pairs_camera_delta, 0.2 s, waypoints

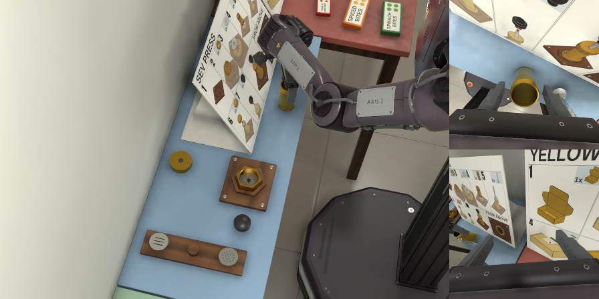R 180 -535 1854, -65 68 33, -32 -65 69, 110. L 169 -164 1774, 0 52 85, -13 -85 52, 66. Camera 1500, 1 -53 -85

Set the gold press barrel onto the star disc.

R: position x=+0 y=+0 z=+0 rotation rx=+0.0 ry=+0.1 rz=+0.0 | L: position x=+1 y=+0 z=+0 rotation rx=-0.1 ry=+0.2 rz=+0.3
